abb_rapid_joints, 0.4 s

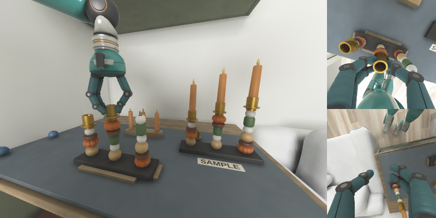R joints 127 56 -78 110 -63 91 150, 391 -70 294, 1 -1 -100, -36 93 -1, 34, tips 0 -26 146, 12 25 147, -12 25 147. L joints 65 127 -51 138 -66 72 -11, 275 383 190, -1 -2 -100, 73 -69 0, 19, tips 0 18 144, 12 -20 146, -12 -17 146. Torso joints 449. Base. Head 46 11. Camera 170 66 246, 68 70 -19, 72 -70 0
T_ROB_R: MoveAbsJ [126.6,56.5,-78.2,109.9,-63.2,91.1,150.0], vmax, fine, tool0;
T_ROB_R: g_MoveTo 34.1;
T_ROB_R: Set_thumb [0.0,-26.2,145.8];
T_ROB_R: Set_index [11.5,25.0,146.8];
T_ROB_R: Set_middle [-11.5,25.1,146.5];
T_ROB_L: MoveAbsJ [65.2,127.1,-50.7,137.7,-65.6,71.5,-10.9], vmax, fine, tool0;
T_ROB_L: g_MoveTo 19.1;
T_ROB_L: Set_thumb [0.0,17.8,144.5];
T_ROB_L: Set_index [11.5,-19.7,146.1];
T_ROB_L: Set_middle [-11.5,-17.0,145.7];
Set_torso [449.1];
Set_base [0.0,0.0,0.0];
Set_head [45.8,11.1];

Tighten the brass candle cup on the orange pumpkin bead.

T_ROB_R: MoveAbsJ [126.3,56.4,-78.4,109.9,-63.3,90.9,149.9], vmax, fine, tool0;
T_ROB_R: g_MoveTo 33.9;
T_ROB_R: Set_thumb [0.0,-25.6,145.4];
T_ROB_R: Set_index [11.5,24.9,146.8];
T_ROB_R: Set_middle [-11.5,25.3,146.5];
T_ROB_L: MoveAbsJ [70.4,125.9,-55.0,137.8,-67.1,73.4,-59.4], vmax, fine, tool0;
T_ROB_L: g_MoveTo 4.2;
T_ROB_L: Set_thumb [0.0,-12.1,128.5];
T_ROB_L: Set_index [11.5,6.2,135.2];
T_ROB_L: Set_middle [-11.5,6.6,134.8];
Set_torso [450.0];
